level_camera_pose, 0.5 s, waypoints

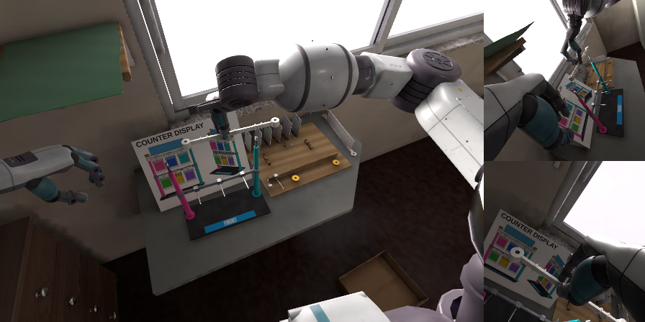R -82 497 531, 1 100 -1, -35 1 94, 1, tips 22 46 153, 30 67 155, 6 67 155. L -375 446 306, 11 98 18, -54 20 -82, 24, tips 21 -35 153, 30 -80 155, 6 -80 155. Base. Camera 865, -4 77 64, 100 5 0
R480624383501600499465501594001t500500500i500500500m500500500 L406612326511598518446520418024t500500500i500500500m500500500 B500500500

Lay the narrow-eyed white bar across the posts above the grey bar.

R465624371501600500466501594000t502523491i499486495m500491496 L406612326511598518446521418025
